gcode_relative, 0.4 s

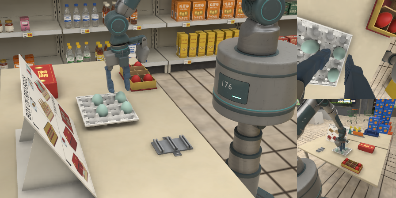R 504 -237 75, -12 5 -99, -91 39 13, 45. Base. Camera 1330 829 673, -60 -67 -43, -76 65 2

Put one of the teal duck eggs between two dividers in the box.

G91 G1 X0.4 Y0.4 Z-11.4
